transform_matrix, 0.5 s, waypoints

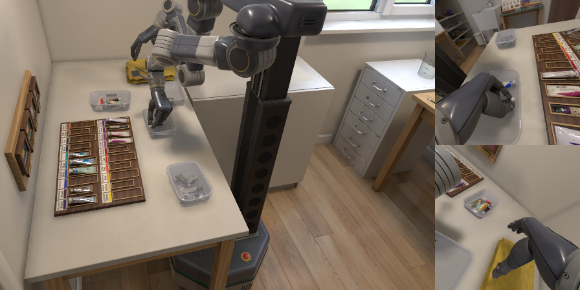R 252 -461 152, 0 1 -100, 100 0 0, 96, tips 15 -12 123, 21 106 124, 4 106 125, -13 107 122, -28 104 102. L 291 -133 21, 37 17 -91, 43 -90 0, 1, tips 16 -35 124, 17 -57 126, 7 -44 64, -10 -41 57, -21 -40 52. Base. Camera 451 947 804, -30 -72 -63, -95 31 9
right matrix: 0.000 1.000 0.000 0.252 1.000 0.000 0.005 -0.461 0.005 0.000 -1.000 0.152; gripper: 0.096; thumb: 0.015 -0.012 0.123; index: 0.021 0.106 0.124; middle: 0.004 0.106 0.125; ring: -0.013 0.107 0.122; little: -0.028 0.104 0.102
left matrix: 0.824 0.432 0.365 0.291 0.396 -0.902 0.174 -0.133 0.405 0.001 -0.914 0.021; gripper: 0.001; thumb: 0.016 -0.035 0.124; index: 0.017 -0.057 0.126; middle: 0.007 -0.044 0.064; ring: -0.010 -0.041 0.057; little: -0.021 -0.040 0.052
base: 0.000 0.000 0.000

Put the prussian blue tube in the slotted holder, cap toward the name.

right matrix: 0.000 1.000 0.000 0.252 1.000 0.000 0.003 -0.462 0.003 0.000 -1.000 0.153
left matrix: 0.833 0.408 0.375 0.307 0.371 -0.913 0.169 -0.129 0.411 -0.001 -0.912 0.092; gripper: 0.000; thumb: 0.017 -0.039 0.124; index: 0.017 -0.052 0.125; middle: 0.007 -0.044 0.067; ring: -0.010 -0.041 0.059; little: -0.021 -0.041 0.053
